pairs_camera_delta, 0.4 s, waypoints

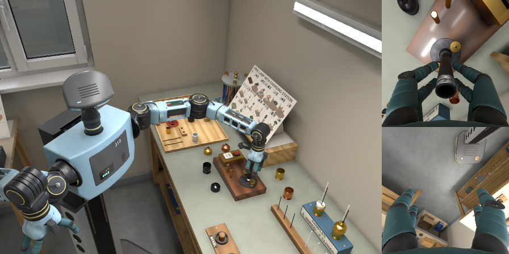R -365 309 843, 0 80 60, 51 -51 69, 112, tips 19 -66 131, 19 66 131, -19 66 131, -19 -66 131. L 295 200 1499, -1 80 59, 52 -51 69, 25, tips 19 21 131, 19 -20 131, -19 -20 131, -19 21 131. Base. Camera 1175, 0 -80 -59

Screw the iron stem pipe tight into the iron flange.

R: position x=+0 y=+0 z=+0 rotation rx=+0.0 ry=+0.0 rz=+0.0 | L: position x=+1 y=-11 z=+15 rotation rx=+0.2 ry=-46.6 rz=-34.4 grip=+1 thumb thumb_x=+0 thumb_y=-1 thumb_z=+0 index index_x=+0 index_y=+0 index_z=+0 middle middle_x=+0 middle_y=+1 middle_z=+0 ring ring_x=+0 ring_y=+0 ring_z=+0
